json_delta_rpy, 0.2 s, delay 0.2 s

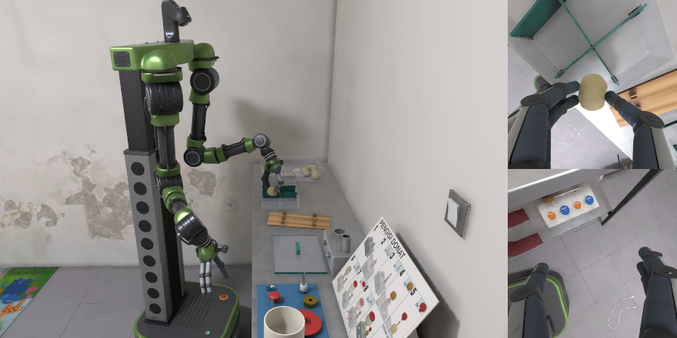R 321 -439 803, 32 -28 -91, -16 -96 24, 126, tips 0 -75 146, 12 74 147, -12 74 147. L 406 207 899, 0 -4 -100, 87 -49 2, 36, tips 0 27 146, 12 -26 147, -12 -26 147. Base. Camera 717 -1535 1672, -21 91 -36, 98 22 -1

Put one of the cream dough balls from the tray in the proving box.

{"left": {"position": {"x": 0.1, "y": 0.5, "z": -13.5}, "grip": 0.26}}
